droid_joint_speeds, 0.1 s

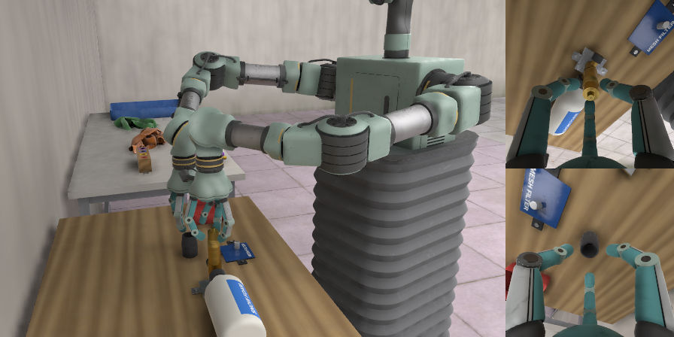R joints 101 31 -124 90 -100 72 -132, 541 -207 951, 0 0 -100, 96 -27 0, 57, tips 0 -36 146, 31 19 146, -31 18 146. L joints 82 3 -84 67 -136 113 -110, 561 -28 996, 0 0 -100, -72 -70 0, 36, tips 0 26 147, 22 -13 147, -22 -13 147. Torso joints 448. Base. Camera 968 776 1433, -51 -80 -31, -84 54 -1

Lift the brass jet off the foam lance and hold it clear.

[0.00, 0.00, 0.00, 0.00, 0.00, 0.00, 0.00, 0.60, 0.000, 0.000, 0.000, 0.000, 0.000, 0.000, 0.000, 0.000, 0.000, 0.00, 0.00, 0.00, 0.00, 0.00, 0.00, 0.00, 0.82, 0.000, -0.025, 0.000, -0.027, 0.016, 0.000, 0.027, 0.016, -0.001, 0.000, 0.000, 0.000, 0.00]
